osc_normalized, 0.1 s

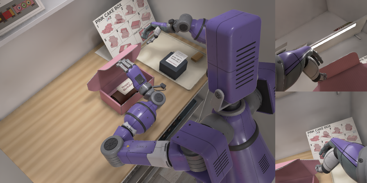R 655 -204 226, 23 73 -64, 95 -30 0, 36, tips 15 21 124, 21 72 125, 4 72 125, -12 73 121. L 566 40 270, 95 -5 -30, -31 -7 -95, 36, tips 15 -21 124, 21 -73 125, 4 -73 125, -13 -73 121. Base. Camera -63 572 1178, 43 -42 -80, -72 -70 -2

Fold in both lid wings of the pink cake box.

[0.000, 0.000, 0.000, 0.000, 0.000, 0.000, 0.25, 0.000, 0.000, 0.000, 0.000, 0.000, 0.000, 0.000, 0.000, 0.000, 0.000, 0.000, 0.000, -0.003, 0.116, -0.007, -0.091, 0.121, -0.034, 0.24, 0.000, 0.000, 0.000, 0.000, 0.000, 0.000, 0.000, 0.000, 0.000, 0.000, 0.000, 0.000, 0.000, 0.000, 0.000]
